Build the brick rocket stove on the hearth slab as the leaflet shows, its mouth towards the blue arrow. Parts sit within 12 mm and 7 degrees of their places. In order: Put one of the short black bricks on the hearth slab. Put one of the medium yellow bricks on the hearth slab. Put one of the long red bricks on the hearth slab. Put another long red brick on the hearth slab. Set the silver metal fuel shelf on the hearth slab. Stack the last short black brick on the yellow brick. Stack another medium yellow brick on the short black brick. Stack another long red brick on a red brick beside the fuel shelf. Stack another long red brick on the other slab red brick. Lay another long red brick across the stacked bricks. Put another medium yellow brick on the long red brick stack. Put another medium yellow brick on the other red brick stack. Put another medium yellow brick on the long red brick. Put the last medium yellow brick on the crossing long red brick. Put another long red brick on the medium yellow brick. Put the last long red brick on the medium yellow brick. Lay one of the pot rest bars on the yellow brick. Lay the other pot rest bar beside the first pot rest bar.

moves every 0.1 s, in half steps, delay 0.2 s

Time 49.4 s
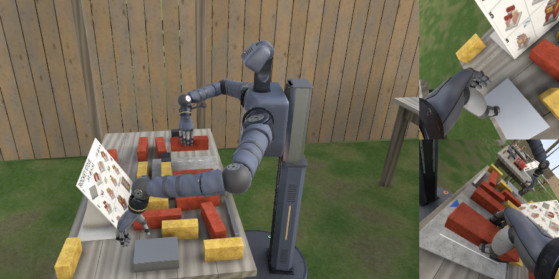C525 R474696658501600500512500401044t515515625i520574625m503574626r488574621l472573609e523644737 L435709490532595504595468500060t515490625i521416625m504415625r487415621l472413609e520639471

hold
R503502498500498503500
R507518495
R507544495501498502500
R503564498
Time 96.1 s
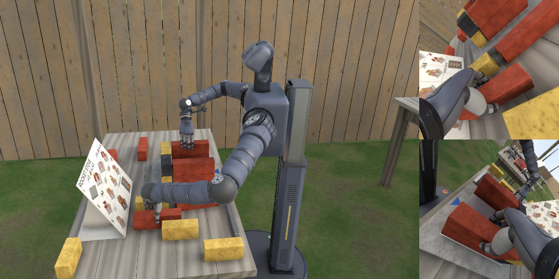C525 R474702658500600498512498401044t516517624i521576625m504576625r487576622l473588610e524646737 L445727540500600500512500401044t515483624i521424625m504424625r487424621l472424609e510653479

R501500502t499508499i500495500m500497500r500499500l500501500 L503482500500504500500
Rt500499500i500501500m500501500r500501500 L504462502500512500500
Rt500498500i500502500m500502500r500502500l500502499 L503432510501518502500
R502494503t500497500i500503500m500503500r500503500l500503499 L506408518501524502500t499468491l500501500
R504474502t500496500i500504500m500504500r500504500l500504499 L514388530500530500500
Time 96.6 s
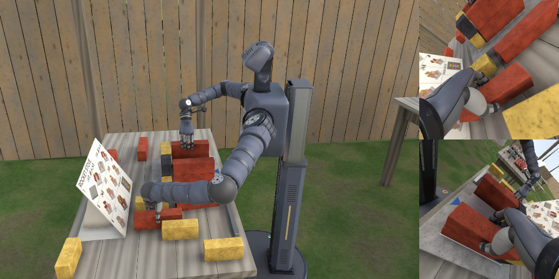C525 R474702658500600498512498401046t516516625i521577626m504577626r487577622l472588609e524646737 L446725539500600500508500400044t517484625i521425626m504425626r487425621l473426609e510653478

R502450499500506500500t500489500i500512500m500511500r500511500l500510496 L521388539500534500500e477470506
R497430502500518500500t499489500m500511500r500511500l500509496 L525396549500534500500e471472511
R491420509500530500500i500507500m500507500l500507497e518466512 L531406557500534500500e467480516
R480418517500536500500t499497500l500501500e517466510 L535412566500534500500e464486521
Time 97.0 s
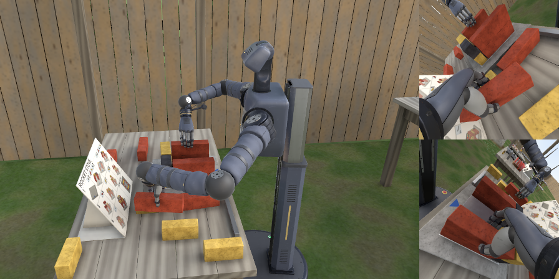C525 R474696658500600498511498401058t516511625i521583626m504583626r487583622l472593608e525644737 L448705545499600500487500401044t516484625i521425626m504425626r487425621l473426609e507648479

R464424526500538500500l500497501 L538418571500534500500e457488529
R447442536500538500500l500496502 L541428574499532498500e453488534
R434464545500538500500l500496502 L543434577500532497500e451486538
R427486550500538500500l500496502 L544442582502534499500t498468491i500518496e445486547
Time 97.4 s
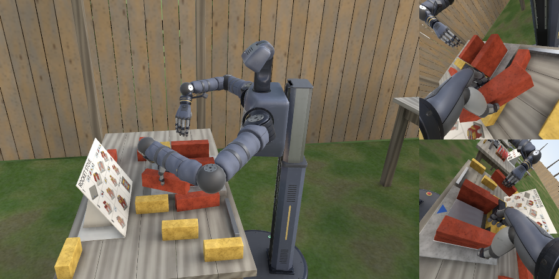C525 R469680661499600499486499401073t515503625i521591626m504590626r487591622l472598605e528638739 L455688558499600500462500407044t516484625i521425626m504425626r487425621l473426609e500645483

R426502551500538500500 L546448585500534500500e444490552
R425512549500536500500l500498501 L547452587500534500500e441488562
R426520548501536502500 L549456588500534500500e441486569
R428528547503538500500 L551464589500534500500e443490578
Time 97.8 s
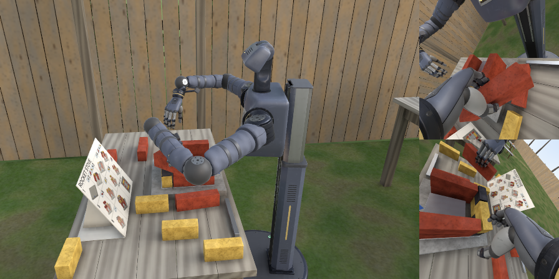C525 R454675671500600499459499409073t515503625i521591626m504590626r487591622l472593608e526637739 L464677575500600500440500420044t515484625i521425626m504425626r487425621l473426609e488642492

R428532547501538502500 L551468592500534500500e446490583
R431536547501538502500 L551472592502532499500e451490589
R432540546501538502500 L551478592502532499500e457494597
R433542543500538500500 L551484592500534500500e461492604
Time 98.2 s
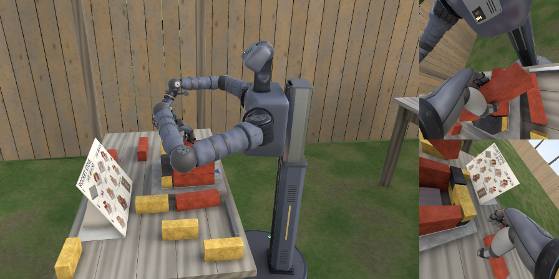C525 R437681681500600499435499424073t515503625i521591626m504590626r487591622l472593608e522638737 L474671594500600500422500437044t515484625i521425626m504425626r487425621l473426609e476640509

R433546543500538500500 L551490592501534502500e469494611
R433548543503538500500 L552496593500534500500e477496615
R434548542503536500500 L551502592502534499500e486498611
R438552540501536502500 L547512579500530500500e495500602
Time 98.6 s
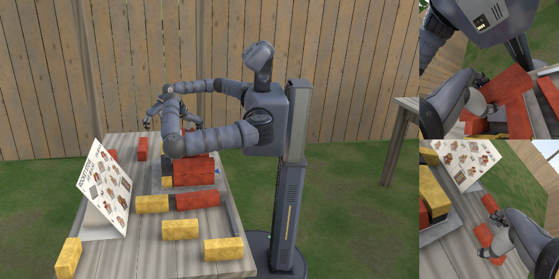C525 R422690691500600499417500445073t515503625i521591626m504590626r487591622l472593608e516641734 L485669614500600500409500459044t515484625i521425626m504425626r487425621l473426609e468639531

R439552539501538502500 L541518567501526502500e502506585
R447554533501536502500 L528522546501522502500e505512563
R455552527501530502500 L516522526503516500500e505512538
R471546518501524502500 L507510510e502504513
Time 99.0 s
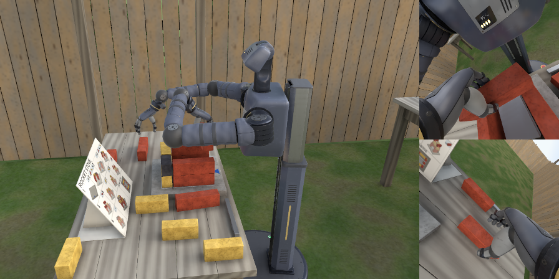C525 R408701700500600499405500470073t515503625i521591626m504590626r487591622l472593608e508645728 L494673631500600499402500480044t515484625i521425626m504425626r487425621l473425609e466640554

R486534508503516500500 L503498500e500496503
R494516502503508500500 L502492499500500500500e500496503
Le500498500
hold
